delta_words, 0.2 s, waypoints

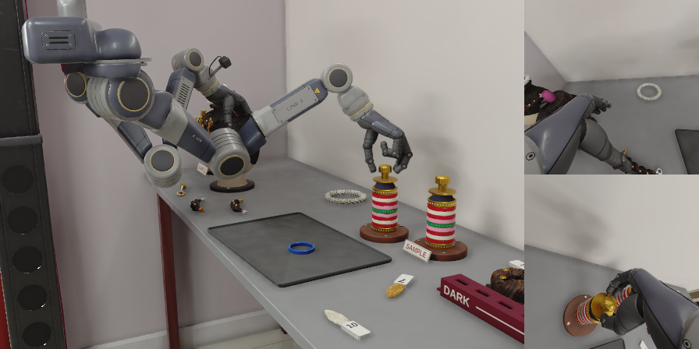R 277 283 1278, 0 100 0, 100 0 -8, 39, tips 15 20 124, 24 73 125, 7 74 125, -10 40 65, -21 39 58. L -64 227 1577, 27 94 -20, -60 0 -80, 96, tips 15 12 123, 21 -106 124, 4 -106 125, -13 -107 122, -28 -104 102. Base. Camera 1209, -1 22 97, 100 3 0

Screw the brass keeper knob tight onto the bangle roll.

R right 1 near 1 ccw 26 open 1t499500500i500500500m500500500r500500501l501500502 L right 0 tipaway 0
